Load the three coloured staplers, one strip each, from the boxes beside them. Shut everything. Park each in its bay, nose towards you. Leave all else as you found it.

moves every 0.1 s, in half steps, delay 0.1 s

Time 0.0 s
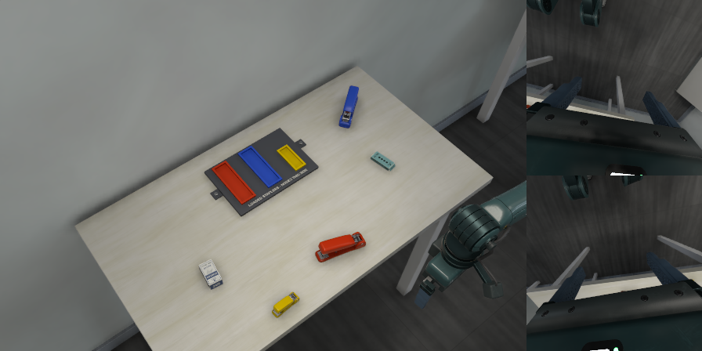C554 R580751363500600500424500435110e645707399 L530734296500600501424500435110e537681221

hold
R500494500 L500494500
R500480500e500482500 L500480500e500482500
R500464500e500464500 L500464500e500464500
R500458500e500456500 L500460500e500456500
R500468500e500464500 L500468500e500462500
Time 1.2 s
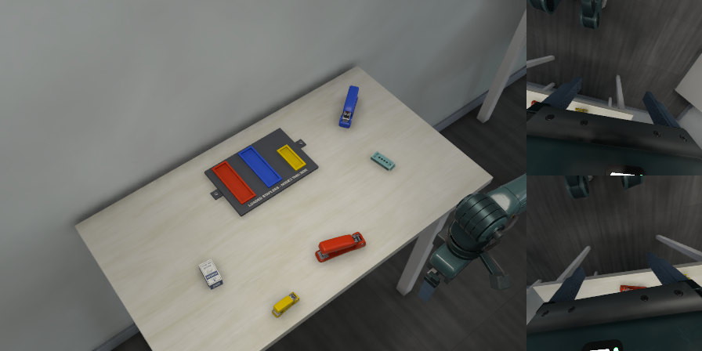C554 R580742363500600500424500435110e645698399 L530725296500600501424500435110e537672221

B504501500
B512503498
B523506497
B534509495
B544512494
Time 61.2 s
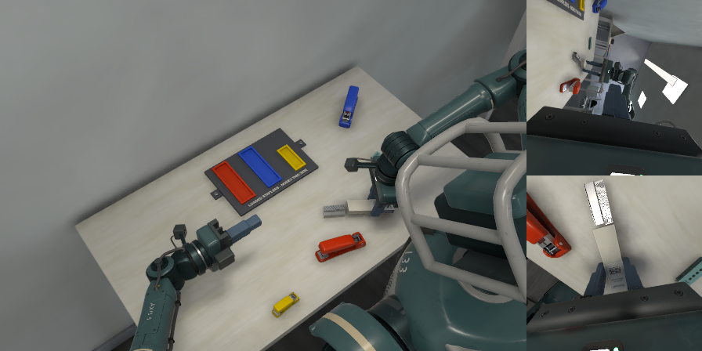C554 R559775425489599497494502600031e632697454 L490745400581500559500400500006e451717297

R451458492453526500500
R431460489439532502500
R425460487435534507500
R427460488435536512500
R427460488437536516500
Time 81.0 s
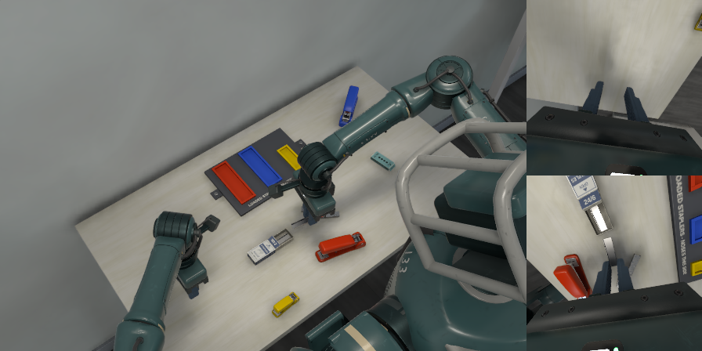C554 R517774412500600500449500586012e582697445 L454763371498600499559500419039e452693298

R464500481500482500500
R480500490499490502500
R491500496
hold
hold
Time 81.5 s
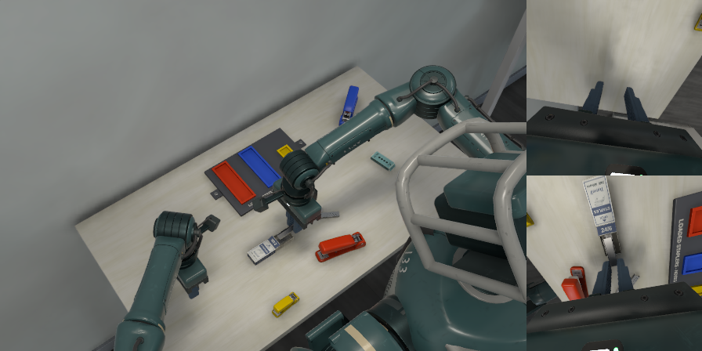C554 R512774410500600499441500581012e577698442 L454763371498600499559500419039e452693298

hold
R502500501
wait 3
R500502500508500489500
R500506500517500477500
R498506499520500473500
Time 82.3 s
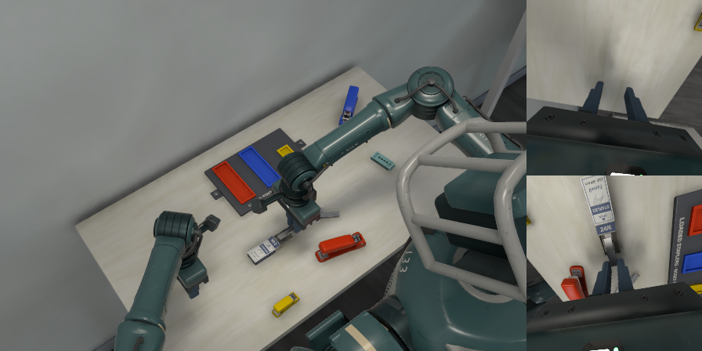C554 R512774410507600505441500581012e573697439 L454763371498600499559500419039e452693298

R500506497519502474500
R493504492512502484500
R485504489504500495500
R484504488498500503500
R484506488498500506500
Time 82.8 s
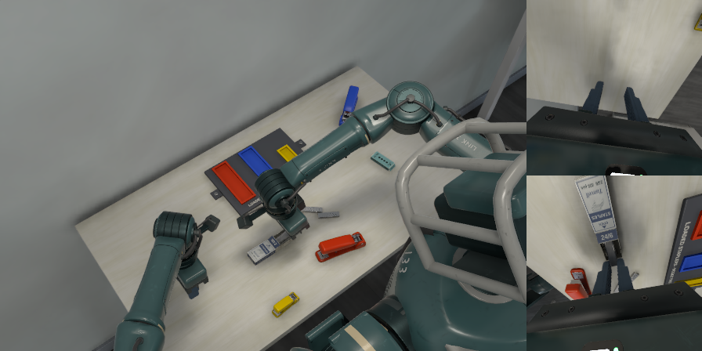C554 R510776408519597513442500581012e564698432 L454763371498600499559500419039e452693298

R489506492496500509500
R492508497492500511500
R497506500493500510500
R500502500498500503506
R501500498500500500500
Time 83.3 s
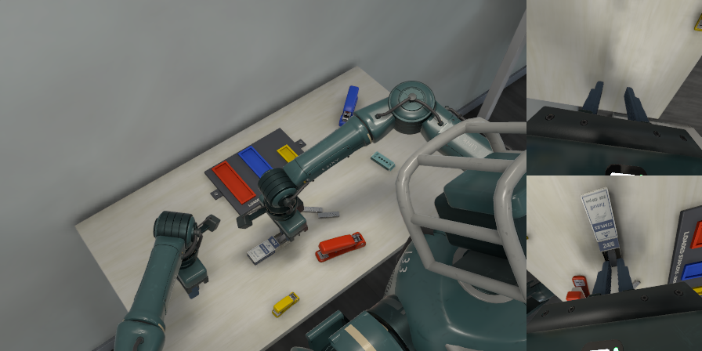C554 R508777407512599509442500581015e566699434 L454763371498600499559500419039e452693298

hold
R500500500
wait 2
R510484507498500503512
R521470515494500508500
R523472519491498513500
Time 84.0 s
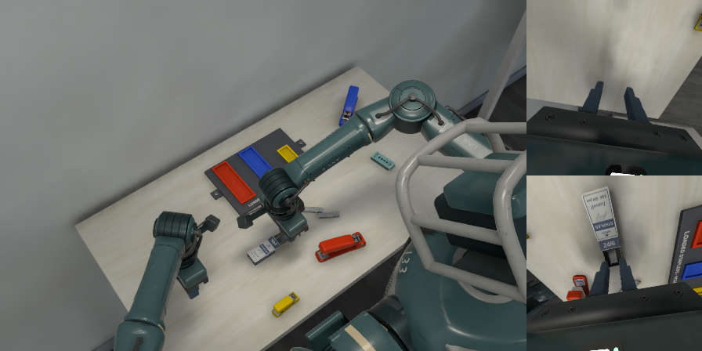C554 R509775408511599508442500581027e570697436 L454763371498600499559500419039e452693298

R521484518488498516500
R516492512491498513500
R510494507494500508500
hold
R502500501499500502500
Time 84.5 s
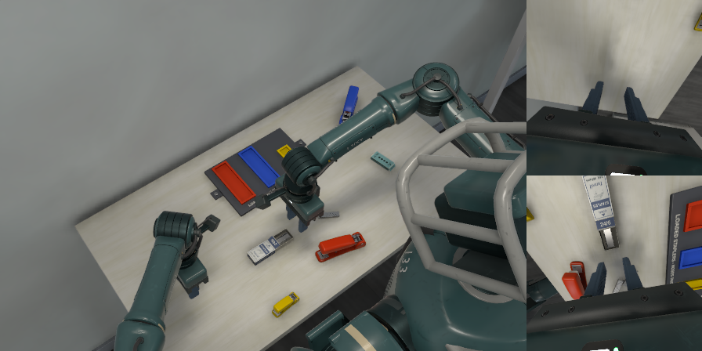C554 R513771411500600501441500581030e579697443 L454763371498600499559500419039e452693298

hold
R500500500
hold
hold
R505478504495500506470 L500500500500500500461
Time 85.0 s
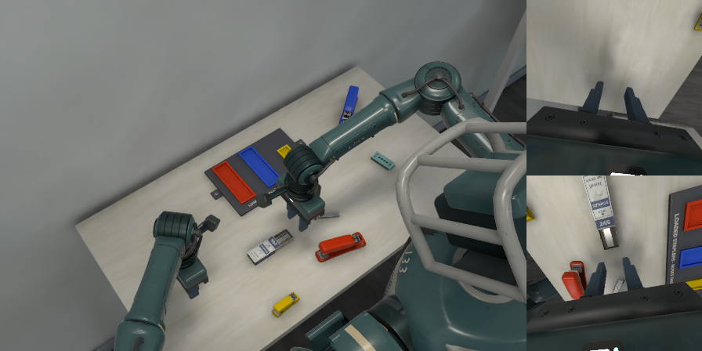C554 R513771411500600500441500581030e579697443 L454763371498600499559500419039e452693298

R511452508488500516500
R521422515478500531500
R530404520468500544500 L505500504
R536390526462500552500e660508545 L526504519
R537390527461500553500e658520529 L554510537501500498500
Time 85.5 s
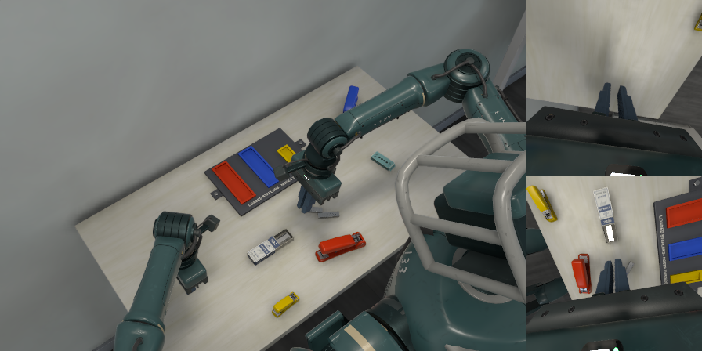C554 R518754414475595482441499581000e606695453 L455763372498600499559500419005e452693300

R532404524467500545500 L579516555
R525426516474500536500 L594520568501500498539
R513458509485498521500 L603520576
R505488504 L600520573501500498500e515490608
L582516557e520492591
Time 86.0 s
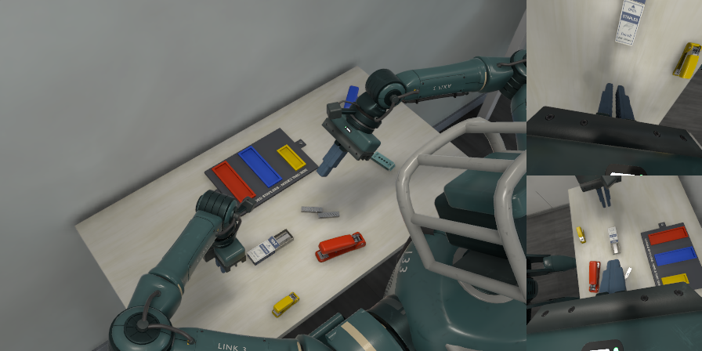C554 R525735419447576462441499581000e627700455 L478768388499600499559500419017e453690325

L558512543e515496561
R500500500 L536506526501500498500e512500538
L520504517e506502522
Le501500506
L502500501
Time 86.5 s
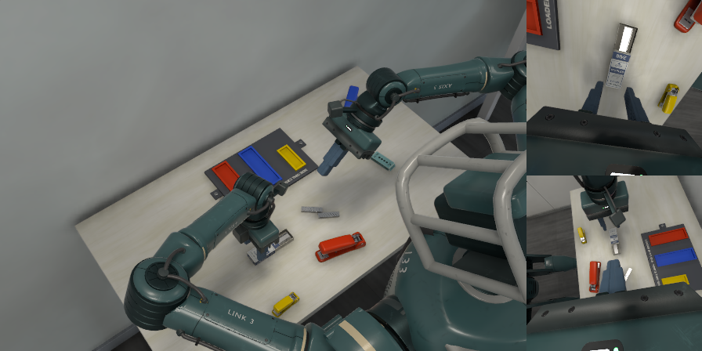C554 R525735419448576462441499581000e627700455 L490770397500600500559500419039e456690335

hold
hold
hold
L498516499
L498532499
L500536497
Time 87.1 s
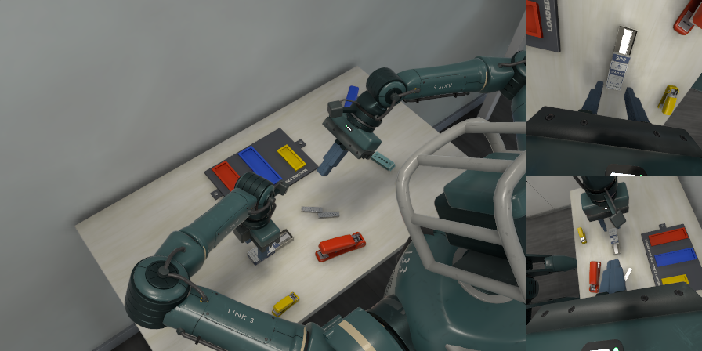C554 R525735419448576462441499581000e627700455 L489772397500600500559500419039e455691335

L498532499
L498530499500502500500
L500526500
L502516501
hold
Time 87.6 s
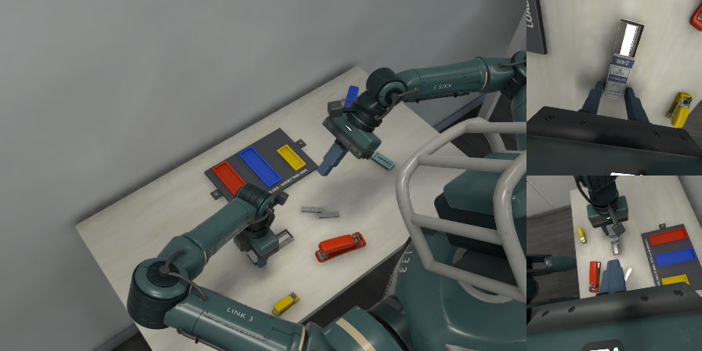C554 R525735419448576462441499581000e627700455 L489780396500600500558500419039e455695337

L500500500
L500500500500500500491
hold
hold
hold
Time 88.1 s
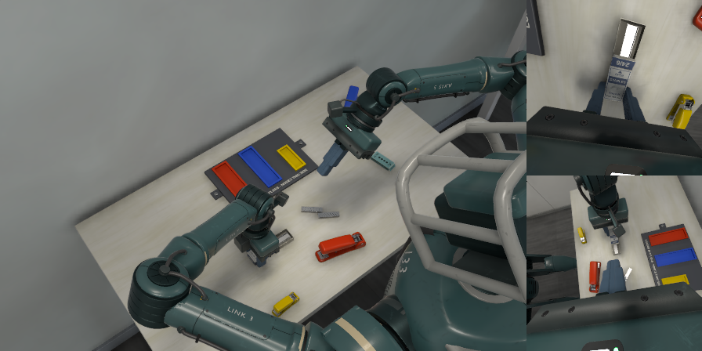C554 R525735419448576462441499581000e627700455 L489780397500600500558500419031e455695337

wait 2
L503486502504500495500
L508472506509500487500
L516468512518500476500
L523474517524498468500
L526478519524498463500e483520445
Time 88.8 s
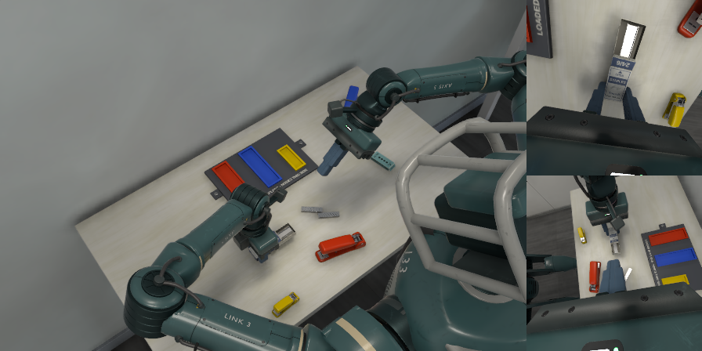C554 R525735419448576462441499581000e627700455 L491775398512599509558500419031e452696329

L529478518526500462500e487524451
L530478520527500460500
L530476520528500461500
L527476520528500461500
R498502499 L527476520527500463500
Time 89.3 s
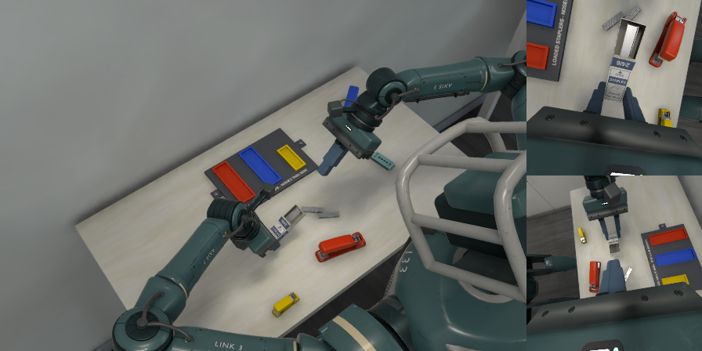C554 R525735419448576462441499581000e627700455 L499769403543585531558500419031e450705317

R489518492 L524478518522500467500
R477534483 L519482514518500471500
R474540481 L513488509514498481500
R476534485 L506492505508498489500
R485524489
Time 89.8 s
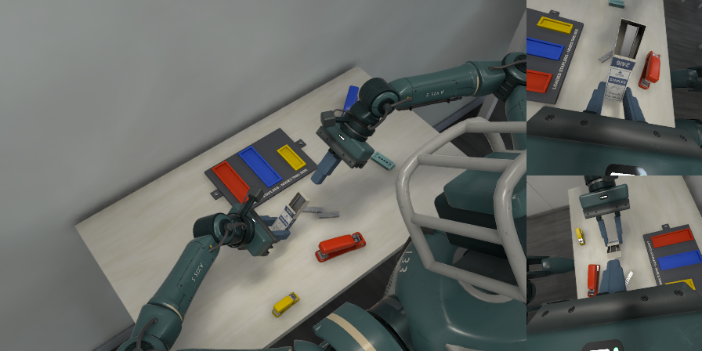C554 R520741416448577462441500581000e622703455 L503765407561565545559500419031e449712312

R492514494
hold
hold
hold
hold
hold
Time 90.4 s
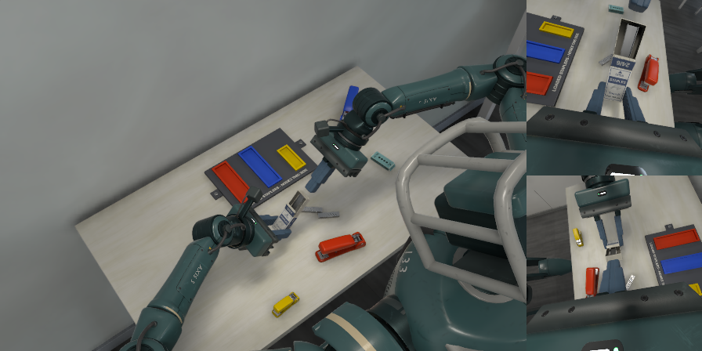C554 R519744415448576462441499581000e620703455 L503764407562564545559500419031e449712312

L503500500
hold
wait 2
R494510495
R487520491
R482526487500500497500
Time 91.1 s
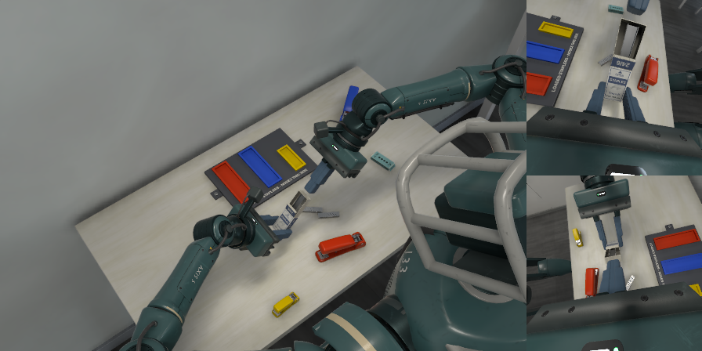C554 R518746414448576462441499581000e619704455 L504764407562564545559500419031e449712312

R484526488
R483524490
R484524488
R484524488
R484524488
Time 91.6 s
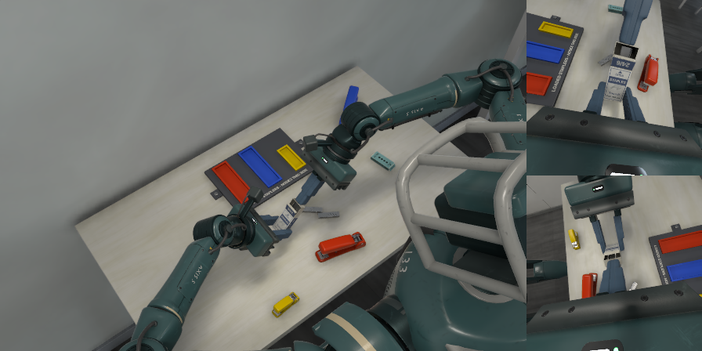C554 R513752411449577462441500581000e613707455 L504764407562564545559500419031e449712312

R485520489e480504497
R489516492e484502498
R492514494e487502498
R494510495e493504500
R495506496e496500499
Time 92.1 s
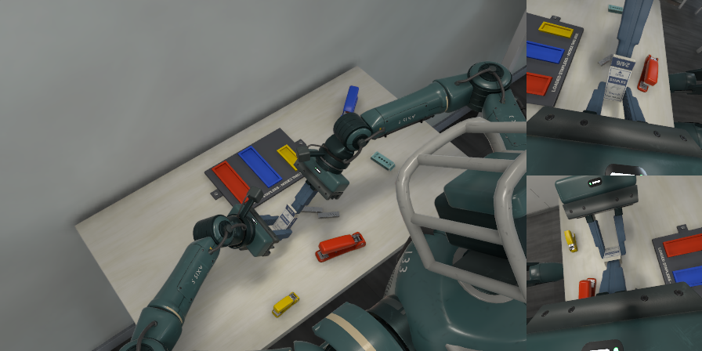C554 R510757409449577462441500581000e610708455 L504764407562564545559500419031e449712312

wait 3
R500502500
hold
R498502499
hold
hold
R508488506
R516472512499500502500
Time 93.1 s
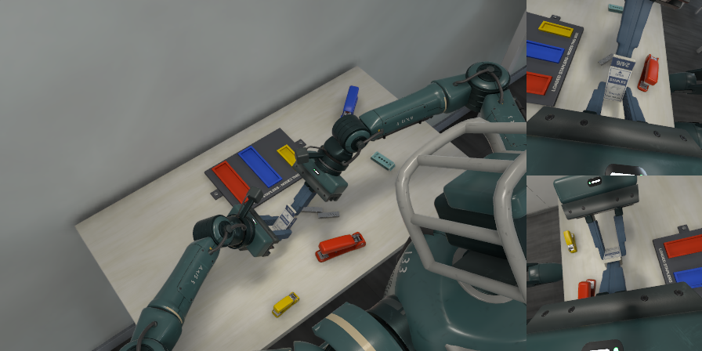C554 R511756409449577462441500581000e610707455 L504764407562564545559500419031e449712312

R511462508495500506500
R498460499491500513500
R484466488486500519500
R476470485485500521500
R479480485488500516500
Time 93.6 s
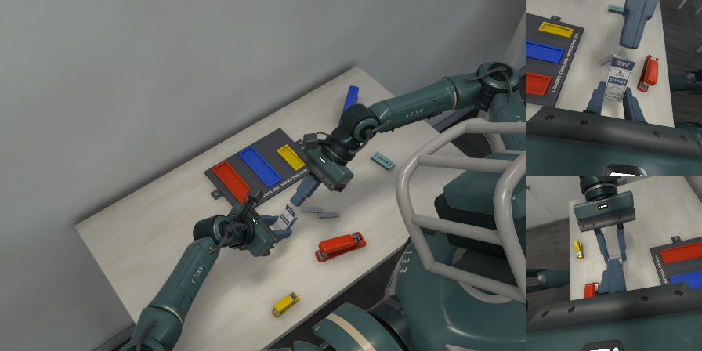C554 R509747408440567456441500581000e614709455 L504764407562564545559500419031e449712312

R487488491493500510500
R494496495496500505500
hold
hold
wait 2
R493514492
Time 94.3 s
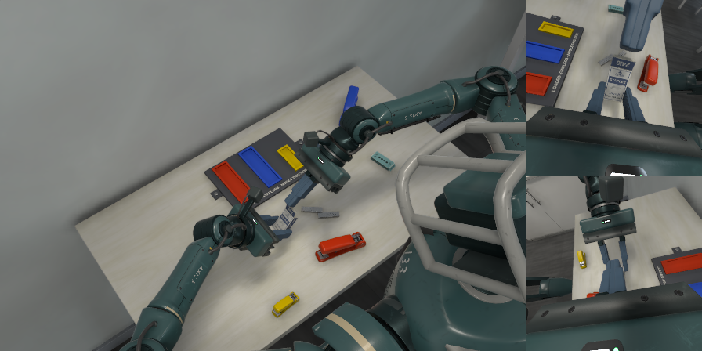C554 R508745407437562454441500581000e614711455 L504764407562564545559500419031e449712312

R487526488
R487528491
R497522498
R506514502
R511506508
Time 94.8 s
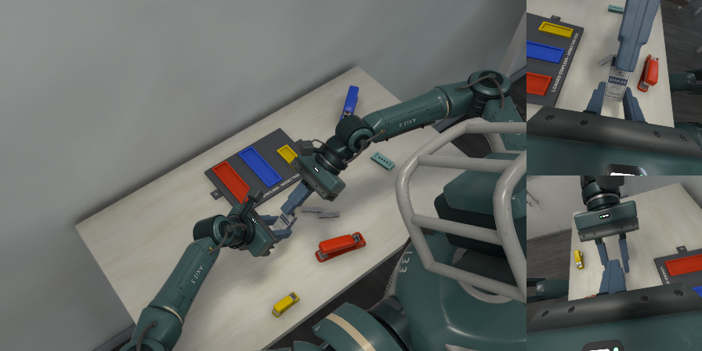C554 R506751405437562454441500581000e612714455 L504764407562564545559500419031e449712312

R513504509
R513506509
R510512507
R506514505
R502514501
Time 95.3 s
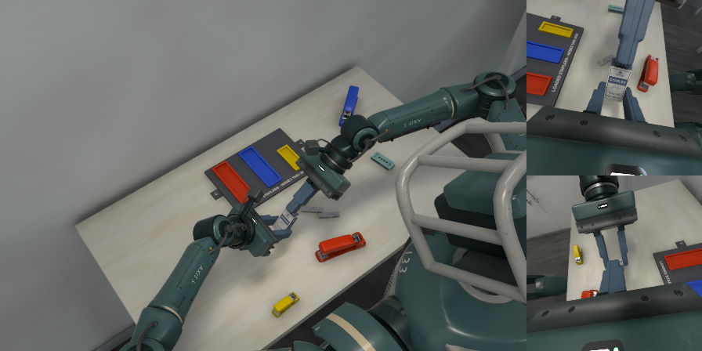C554 R509753407437562454441500581000e615715455 L504764407562564545559500419031e449712312

R497512498
hold
R498504499
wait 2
R508490506500500500530
R516476512
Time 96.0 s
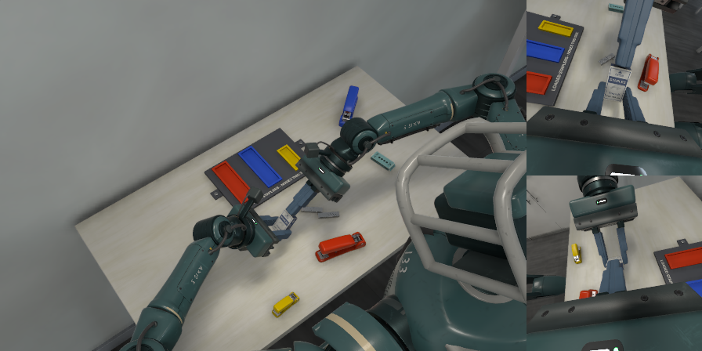C554 R509754407437562454441500581000e616716455 L504765407562565545559500419031e449712312

R519468514
R518472513
R513480509
R508488506
hold
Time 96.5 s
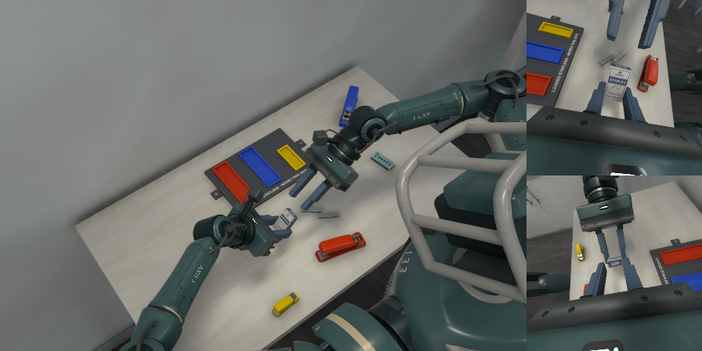C554 R513748410437562454441500581030e621713455 L504764407562564545559500419031e449712312

hold
hold
R515486511 L485504494505514514500
R531474518502500497526 L468508486510528530500
R541482508509502484500e520460503 L454508481514542542500
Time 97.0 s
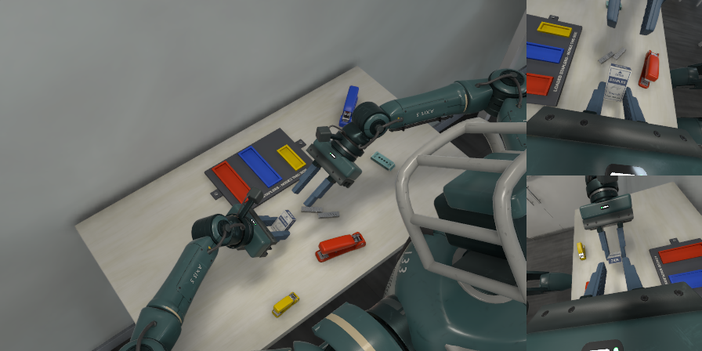C554 R516745412437563454441500581030e624712455 L501765406559569542551508414031e449712312

R541506485516506467500e490438500 L448510477515548548500
R540534462527510450500e451426499 L442510475515554551500e496476502
R539552447533512438500 L442510475513554549500e500474503
R539558440538514434500 L447508478510552544500
R540556442539516437500 L455510480506546536500
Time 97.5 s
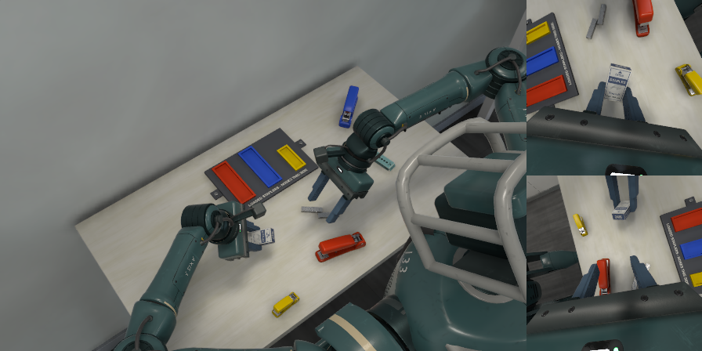C554 R527754403470593478449504586056e608694453 L487767399541587527498531405031e449707312

R533544455535514449500 L465506484503538527500
R525530466526510462500 L468504486502534524500
R517518477515506476500 L460506483499542529500
R509510487508504486500 L451508479498554533500
R505506494 L449506478495558534500
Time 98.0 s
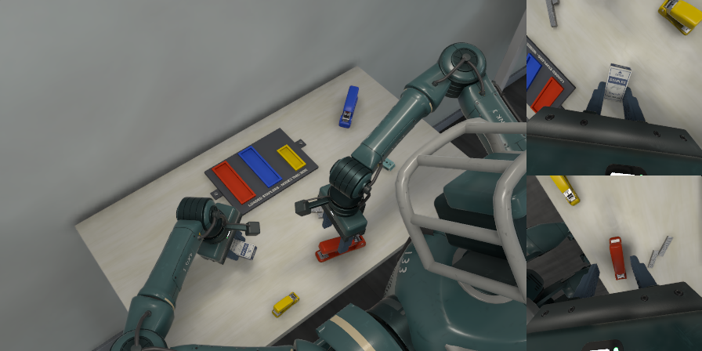C554 R533761395499600500457500590056e587687445 L476769395525596515454525415031e449705313

L453504480496554529500
L462504484495544524500e501486508
L468504486494536518500
L468510486493536517500
L466518485491538519500
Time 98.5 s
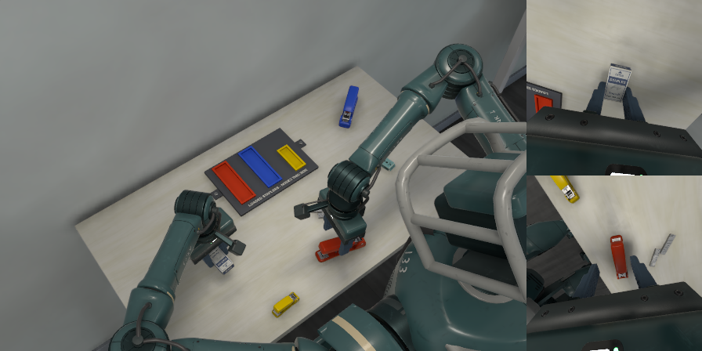C554 R533762395500600500457500590056e586687445 L466771390508600504421508439031e450702315

L474534488494530515500
L485544494497518510500
L494542498
L498528499500502500508
L500514500
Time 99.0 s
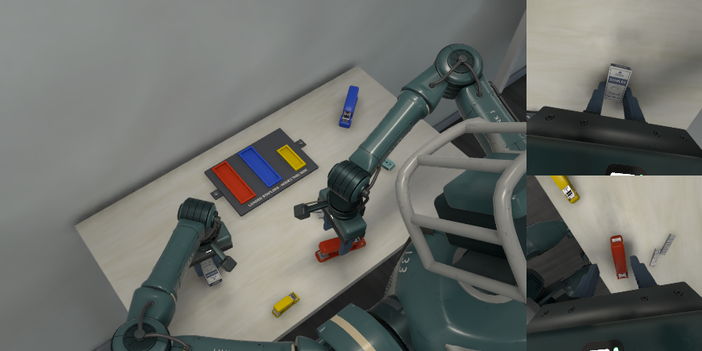C554 R533762394500600500457500590056e586687445 L462780389500600500412500452031e450705317

hold
hold
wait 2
R490514503500504500497 L500474500
R481528506500506500500 L500448500
R481538506500506500497 L500428500
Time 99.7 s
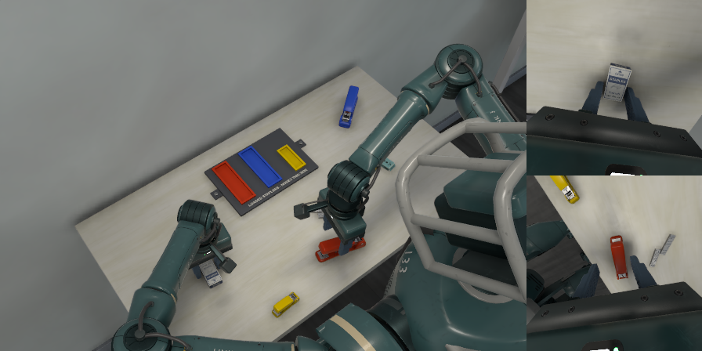C554 R532763395500600500459500591053e585688445 L462777389500600500412500452039e450704316

R485538504500506500500 L500426500e501468491
R492536501500504500497 L500438500e502472494
R497532500 L500456503501496498509e502480497
R500520500500500500497 L503464510504486491500
R500506500 L507466518509474481500
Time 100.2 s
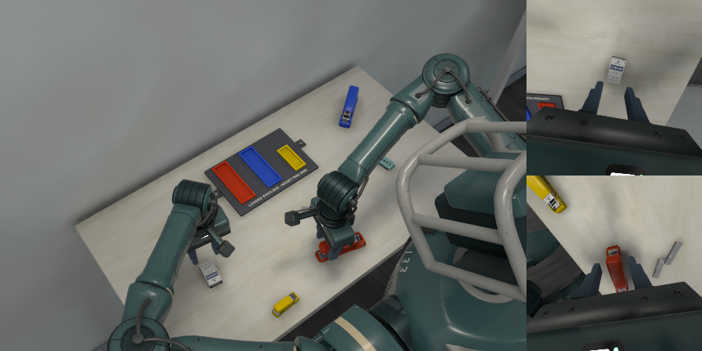C554 R529773396500600500462500592044e582693444 L462761389501600501413502450047e450698314

R500498500500500500497 L509476521509470477500
L511486523509470477500
R499500502500500500497 L511490525510466473500
L513490529511460468500
R500500500500500500497 L514490535511454461500
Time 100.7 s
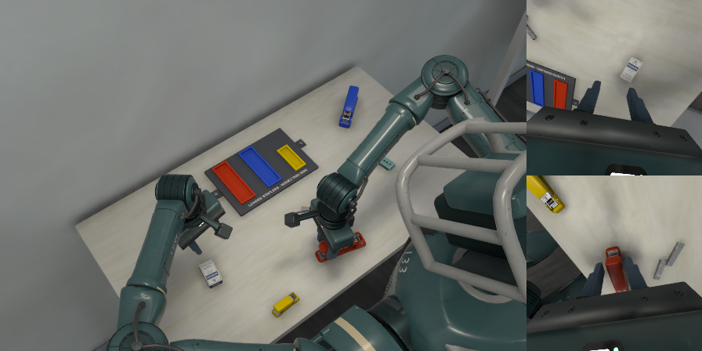C554 R529773396500600500462500592038e582693444 L465756395521597513433524429048e450700313

L514488538509452457500
R500500500500500500497 L512488531506462462500
R500500500 L509490524504472468500
R500500500500500500497 L511490525502470464500
L514486532500462456500
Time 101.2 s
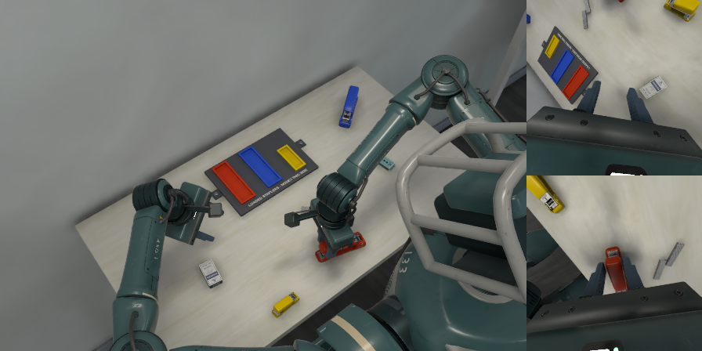C554 R529773396500600500462500592029e582693444 L468753403545584530473545415048e449705312

R500500500500500500497 L514484535498462452500
L512484534495466452500e498516506
R500500500500500500497 L510486527495474459500e500512507
L508488523496478465500e500510507
L510486527493478455500
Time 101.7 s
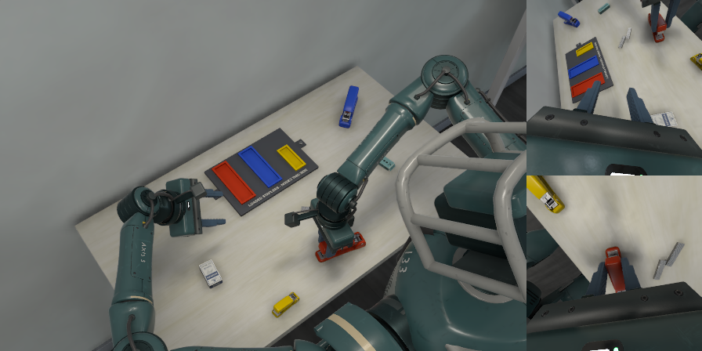C554 R529773396500600500462500592026e582693444 L471749411564563544518544412048e449709313

L512482534490474443500
L512478538484472434500
L512476538482476433500
L510478534486480438500
L507484528489484450500
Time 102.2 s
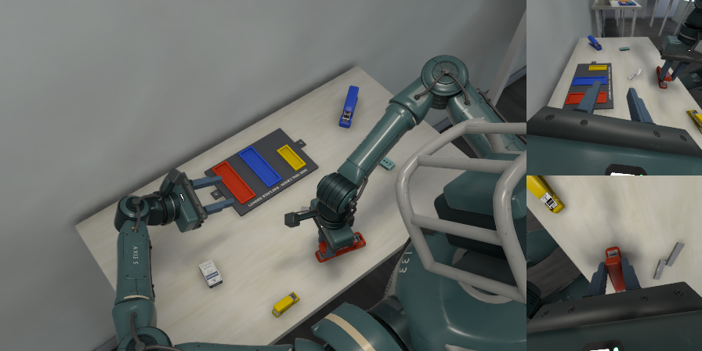C554 R529773396500600500462500592026e582693444 L473744420579530554553513416048e450717319

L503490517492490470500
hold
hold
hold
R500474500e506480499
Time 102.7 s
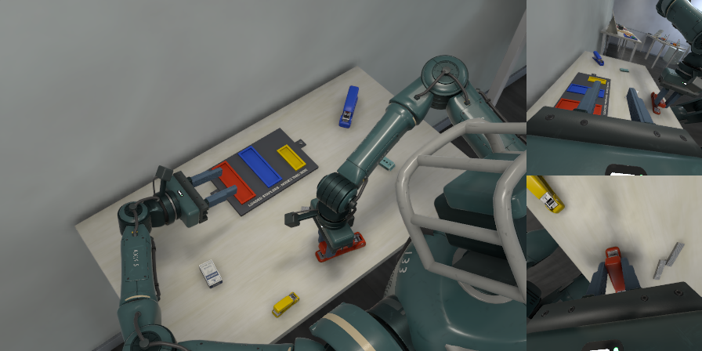C554 R529773396500600500462500592026e582693444 L474742423580517558559500419048e451720320

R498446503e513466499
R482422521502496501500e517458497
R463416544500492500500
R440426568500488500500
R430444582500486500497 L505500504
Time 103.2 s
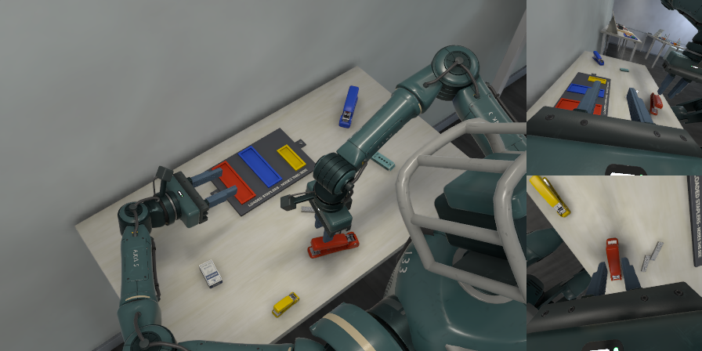C554 R524756402500600500458500591024e585686444 L474743423579517558559500419048e451720320

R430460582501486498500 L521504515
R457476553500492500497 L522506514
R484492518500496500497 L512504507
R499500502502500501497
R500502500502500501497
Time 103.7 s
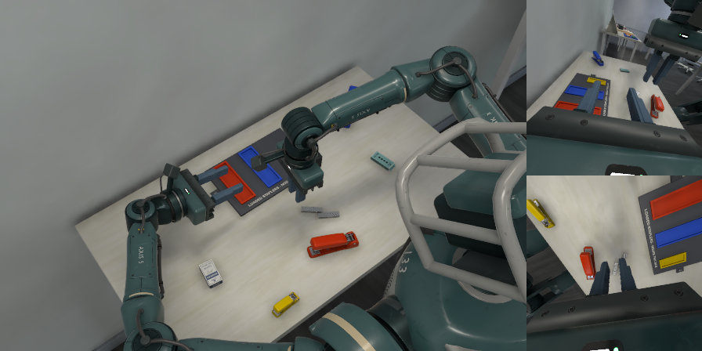C554 R512749415500600499451501587017e582686442 L477743425579518558559500419048e451720321

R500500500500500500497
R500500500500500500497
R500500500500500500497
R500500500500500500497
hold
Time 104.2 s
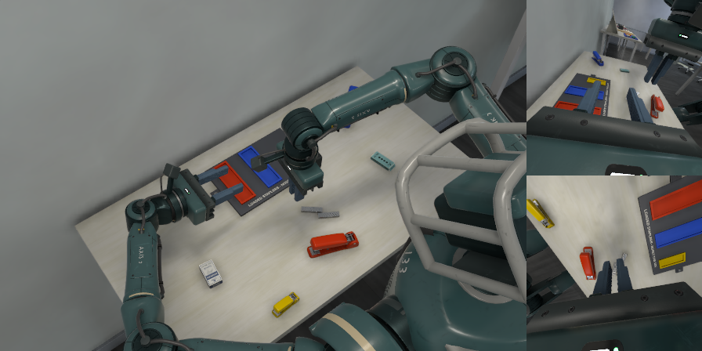C554 R512749415500600500451500587009e582686443 L477743425579517558559500419048e451720321

R500500500500500500497
hold
R502502497500500500540
R517514483500506500540
R533526465500514500540
